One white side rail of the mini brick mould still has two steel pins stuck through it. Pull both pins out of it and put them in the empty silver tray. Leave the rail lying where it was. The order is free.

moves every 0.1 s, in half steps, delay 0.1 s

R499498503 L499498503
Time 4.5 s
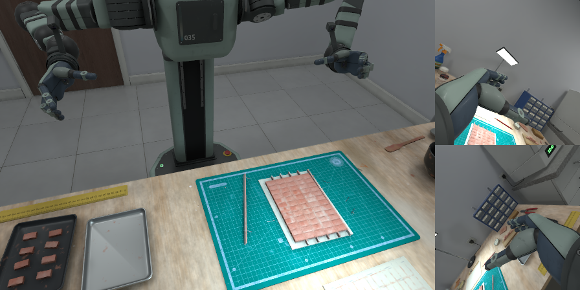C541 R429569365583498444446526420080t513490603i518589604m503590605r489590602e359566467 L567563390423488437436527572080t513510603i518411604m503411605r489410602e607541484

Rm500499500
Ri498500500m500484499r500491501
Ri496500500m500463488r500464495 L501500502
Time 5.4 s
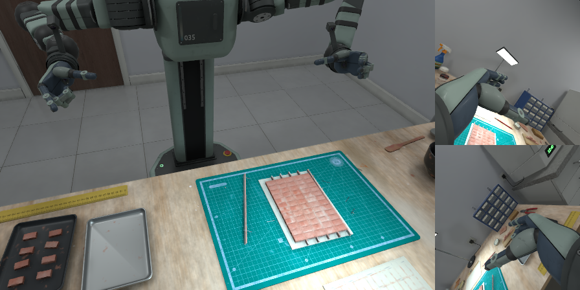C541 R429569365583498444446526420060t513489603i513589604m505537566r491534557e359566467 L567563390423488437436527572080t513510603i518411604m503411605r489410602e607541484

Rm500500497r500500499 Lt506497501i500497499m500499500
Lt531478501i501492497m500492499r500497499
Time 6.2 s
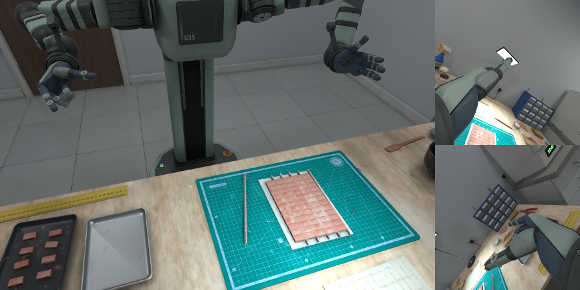C541 R429569365583498444446526420061t513489603i513589604m505537562r491534556e359566467 L567563390423488437436527572028t557420566i522383586m503375590r486381585e607541484

Lt495504504i494520515m500520512r500508507
Lt492517510i492548522m500560514r502543517
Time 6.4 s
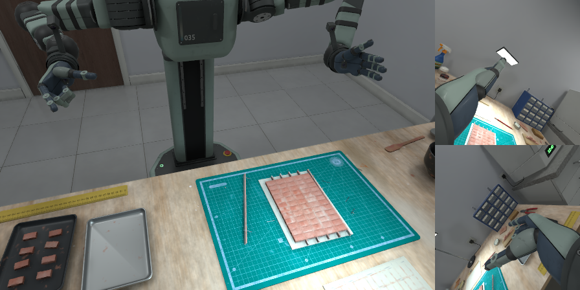C541 R429569365583498444446526420061t513489603i513589604m505537562r491534556e359566467 L567563390423488437436527572024t551416564i521384587m503374589r486380584e607541484

Lt484529509i494566516m501583486r505577500
Lt475537501i498552505m502565462r505573466
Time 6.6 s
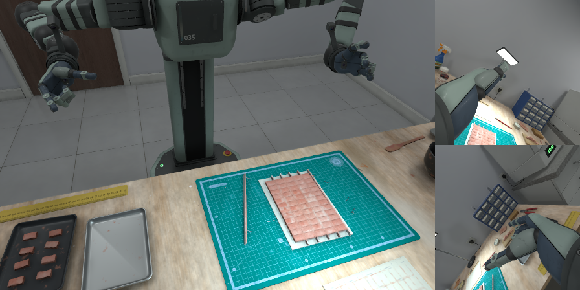C541 R429569365583498444446526420061t513489603i513589604m505537562r491534556e359566467 L567563390423488437436527572000t546426572i515416606m503415605r487407599e607541484

Lt476532494i500527498m502531464r503543458
Lt484521496m501507483r501512472
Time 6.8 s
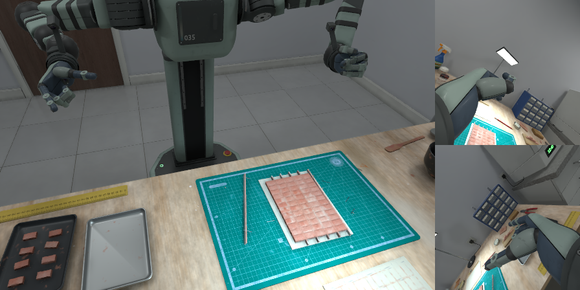C541 R429569365583498444446526420061t513489603i513589604m505537562r491534556e359566467 L567563390423488437436527572000t531447573i514452607m504461574r491463575e607541484

Lt492509497i500506498m500502494
Lm500500496r500500495
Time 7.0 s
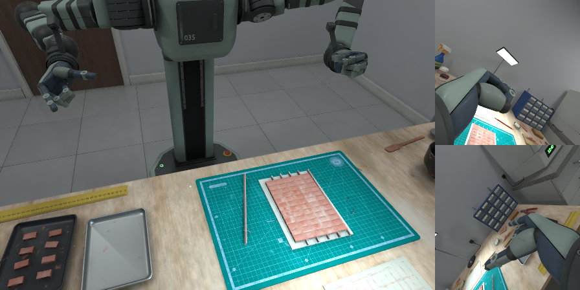C541 R429569365583498444446526420061t513489603i513589604m505537562r491534556e359566467 L567563390423488437436527572000t522460570i514455606m505463567r491466561e607541484

R511506495500498504500t500504501i500497501 L493504495498502496500t498501498
R529518483501496511500t500507501i500493501 L483512484497506490500i500501500
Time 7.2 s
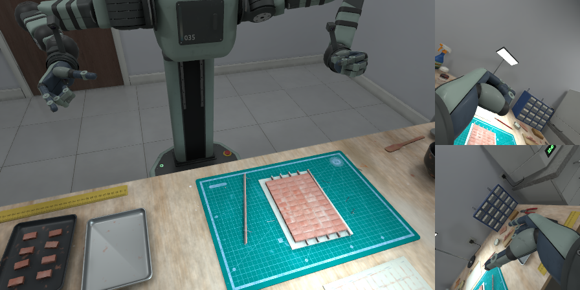C541 R429569365583498444446526420060t513489603i513589604m505537562r491534556e359566467 L567563390423488437437527572000t519462569i514460605m505463563r491467557e607541484

R550532470502492517500t500509499i500490498 L472522471496510484500
R564542463502488521500t500510494i500490493 L463528462495512480500
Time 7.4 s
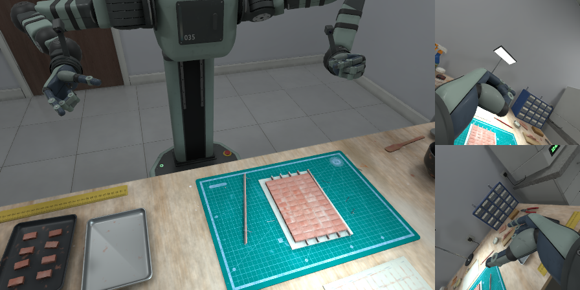C541 R433572363584502446447524419053t513495604i513583605m505537562r491534556e359565463 L565565388421491439440531574000t518462568i514460605m505463563r491466556e606541481

R574546465503488523500t500511489i500491489 L458534461495514478500
R580546471504490525500t500511488i500491489 L458536461495516476500
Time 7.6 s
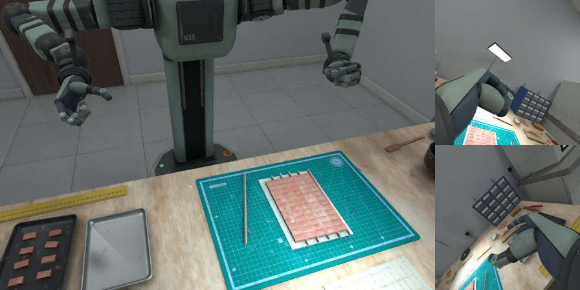C541 R440577358586510450449521417042t513502601i513576601m505537562r491534556e360563453 L560569383418496443446537576000t518462568i514460605m505463563r491466556e605542474

R582544477504490525500t500510491i500491493 L457536463495516476500
R584544480503488523500t501510496i501490497 L458538465493514477500e483524448
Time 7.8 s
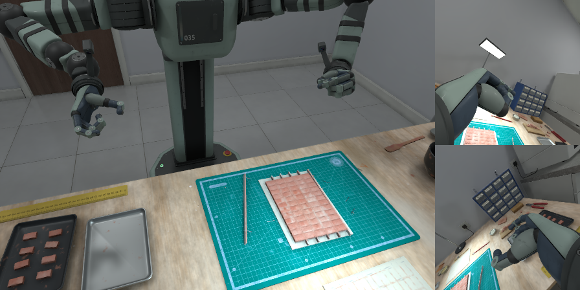C541 R449583355586519453450517415032t513509593i513570593m505537562r491534556e362561441 L556574379414502449454543578000t518462568i514460605m505463563r491466556e603543466

R587544486503488523500t501509498i501490499 L459540467493514477500e485530456
R588542492503488523500t501510500i501490500 L460542469495514478500
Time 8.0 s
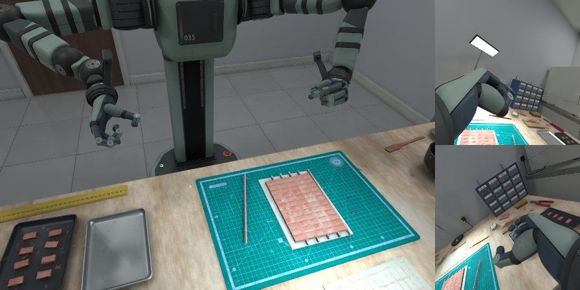C541 R458588353586527457453514413023t514514591i514564592m505537562r491534556e366559430 L551578375412508453462549579000t518462568i514460605m505463563r491466556e601546460

R588542496504488525500t501509500i501495500 L460542469495514478500
R588544501504488525500i500495500 L461542471495514476500
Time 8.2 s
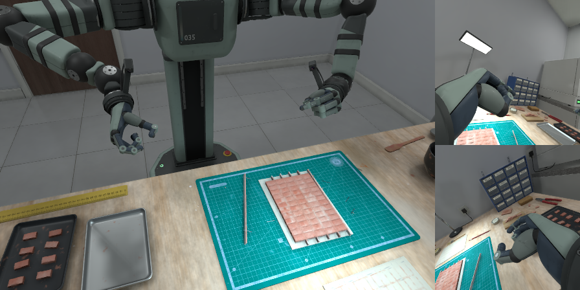C541 R468593352586535462456511411014t514520591i514558592m505537562r491534556e373557420 L546583372411515458471553580000t518462568i514460605m505463563r491466556e599549456

R588542505504488525500t500504500i500495500e585486419 L463542471495514476500
R588542510503488528500t499497499i500496499r500500499e593490427 L463542471495514476500
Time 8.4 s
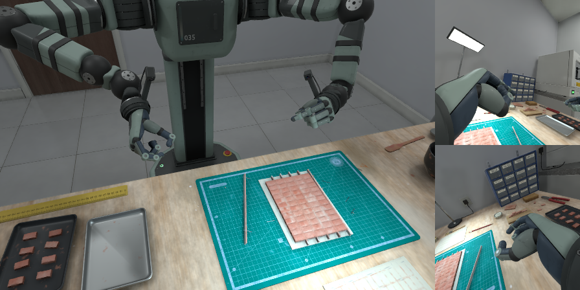C541 R477598351584543466459509409009t515524591i514556592m505537562r491534556e381555411 L542588369410522462480557580000t518462568i514460605m505463563r491466556e596551450

R588542514503488528500t500506496i502488494m500500498r500500498 L464546473495516476500
R588544519504486530500t500499500i500499500m500500501r501500500 L464546473495514476500
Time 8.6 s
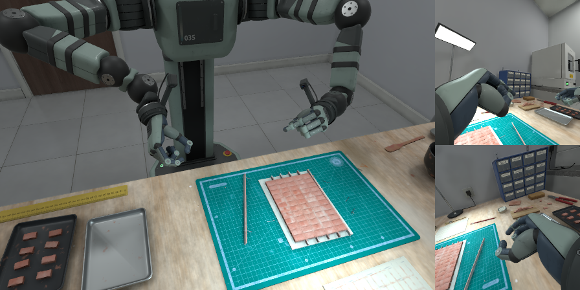C541 R486603352580552470462506408008t514524590i515553591m505537562r491534555e390553403 L538593365410529466489560579000t518462568i514460605m505463563r491466556e592553446

R585544522505486531500t501502501m500500501r500500501 L467548474495514476500
R581542527505486531500t500503499i500498500m501500500r500501500 L468546476495514476500
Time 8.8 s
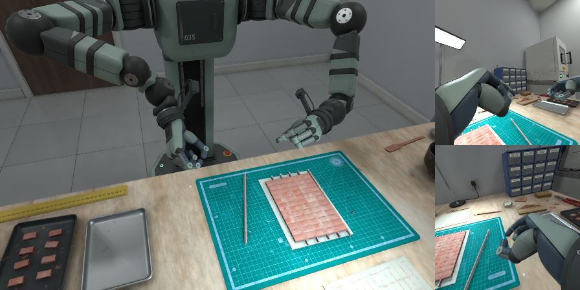C541 R496608354575561476467503406004t514526590i515549590m505536562r492534555e401552396 L534599363411536471499562578000t518462568i514460605m505463563r491466556e589556441

R575536529505484531500t501512494i502489494m500500497r500500498 L470548475495514476500
R572526531504484534500t500500501i500502501m499500500r500500501 L470548477495514476500
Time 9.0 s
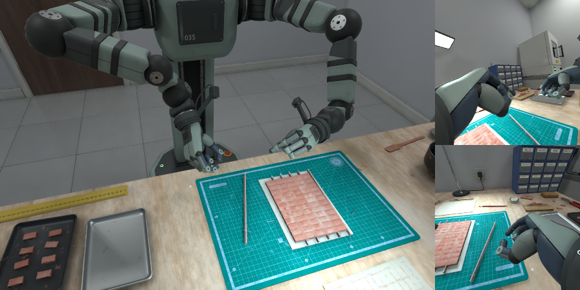C541 R504613357569570481472502404002t515528589i515549590m506536562r492534555e414551392 L531604360413543475509563577000t518462568i514460605m505463563r491466556e585559438

R564520530504484534500t500496502m500500501r500500501 L471548479495514478500
R558524531504484534500m500500502r500500501e598500500 L473550478495514478500
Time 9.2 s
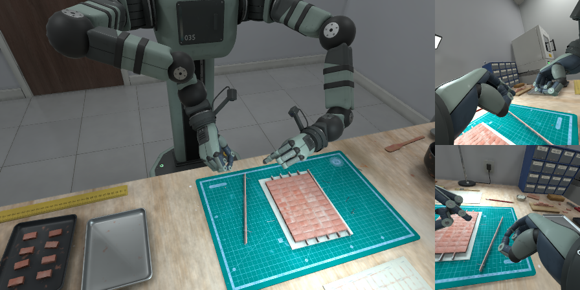C541 R512616360561578486477500403000t515531588i516547589m505536561r492534555e426550390 L528610357416550478519564575000t518462568i514460605m505463563r491466556e581562434

R551532530504484534500t500497501 L475550477495514476500
R547540530505484533500 L477550476493514477500
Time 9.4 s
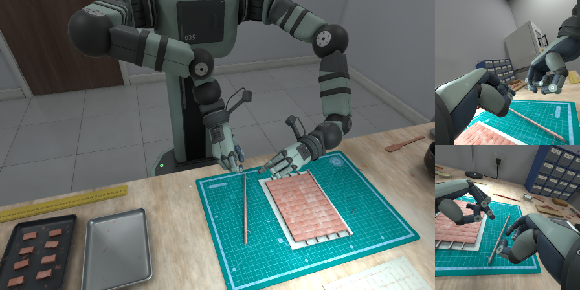C541 R518619363552585491483500401004t515527590i515552592m505536562r492534556e436549390 L526616355419556482528563572000t518462568i514460605m505463563r491466556e577567432

R538540526503488528500 L481542480495512480500
R526534521502490521500 L485534487496510484500
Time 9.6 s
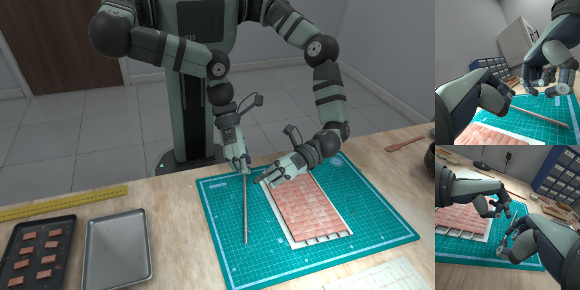C541 R522624366542591495489500401005t515526590i515552592m505536562r492534555e446550391 L524622352423562484537562569000t518462568i514460605m505463563r491466556e572573430

R513522513502494513500 L490520494496506488500
R503512505
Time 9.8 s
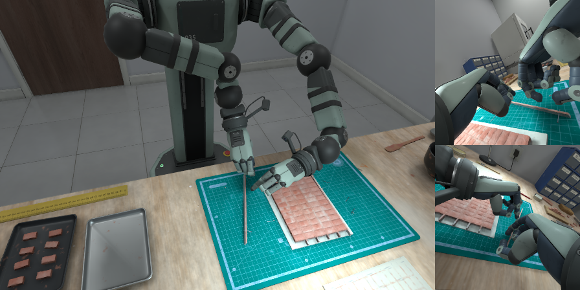C541 R525628368535594497492500400005t515526590i515552592m505536562r492534555e453551392 L522625351426566486542561567000t518462568i514460605m505463563r491466556e568579430

L497500504
L497498504
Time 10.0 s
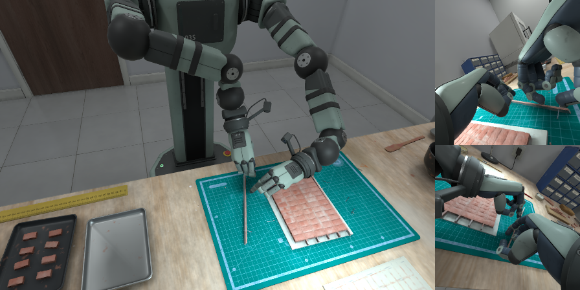C541 R525629368534594498492500400005t515526590i515552592m505536562r492534555e454552392 L522626350427567486543561566000t518462568i514460605m505463563r491466556e567581430

hold
hold
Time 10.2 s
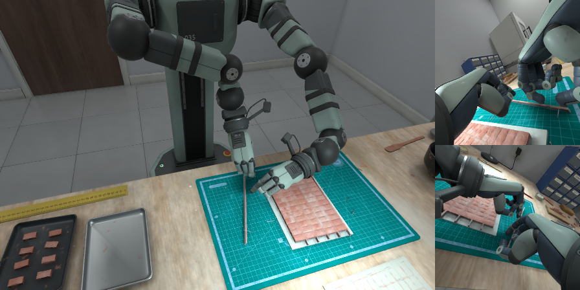C541 R525629368534594498492500400005t515526590i515552592m505536562r492534555e454552392 L522626350427567486543561566000t518462568i514460605m505463563r491466556e567581430

hold
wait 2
L495494507
